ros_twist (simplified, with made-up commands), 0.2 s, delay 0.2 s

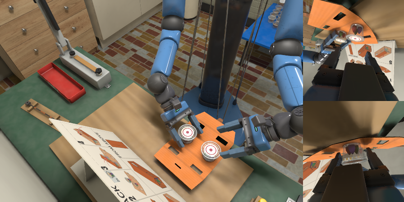R 556 12 864, 42 70 -58, -86 51 0, 78. L 575 121 936, 27 -78 -57, 94 33 0, 78. Camera 955 87 1573, -55 -30 -78, -40 92 -7

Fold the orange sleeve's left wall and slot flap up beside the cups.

right_twist: {linear: {x: -0.016, y: -0.028, z: 0.044}, angular: {x: 0.00, y: 0.00, z: 0.00}}
right_gripper: {position: 0.078}
left_twist: {linear: {x: -0.006, y: -0.013, z: -0.001}, angular: {x: 0.09, y: -0.15, z: -0.09}}
left_gripper: {position: 0.050}
